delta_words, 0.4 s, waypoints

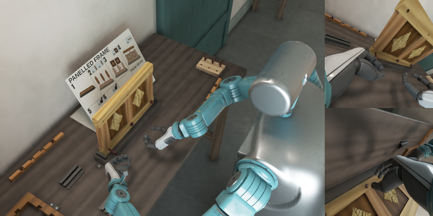R -48 1146 861, -63 34 70, -52 49 -70, 23, tips 15 28 124, 24 66 125, 7 67 125. L -134 1158 748, 53 32 79, 85 -21 -48, 4, tips 16 -37 125, 21 -56 125, 4 -56 125. Base. Camera 1239, 0 76 65, 100 0 0

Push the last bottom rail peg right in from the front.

R right 60 up 14 away 83 tipnear 13 cw 12 tipright 3 close 1t500500500i500500500m500500500 L right 28 down 17 away 55 tipaway 1 ccw 1 open 1t500500500i500500501m500500500 B500500500
